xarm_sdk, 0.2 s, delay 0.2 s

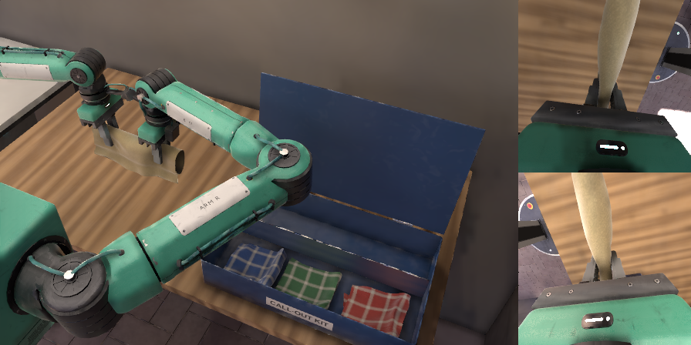R 535 -72 210, 1 10 -99, 100 0 1, 22. L 534 80 210, 0 -11 -99, -100 -1 0, 20. Base. Camera -204 -686 1041, 65 31 -69, 43 -90 1
right.set_servo_cartesian([534.6, -72.0, 209.5, 179.3, -5.9, 90.3])
right.set_gripper_position(170)
left.set_servo_cartesian([534.4, 80.1, 209.7, -179.8, -6.1, -89.7])
left.set_gripper_position(155)
base.move(0.0, 0.0, 0.0)

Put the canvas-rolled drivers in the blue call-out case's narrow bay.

right.set_servo_cartesian([534.2, -71.7, 210.1, 179.2, -6.0, 90.3])
right.set_gripper_position(93)
left.set_servo_cartesian([534.2, 80.5, 210.3, -179.7, -6.1, -89.6])
left.set_gripper_position(82)
base.move(1.9, -18.4, 0.0)
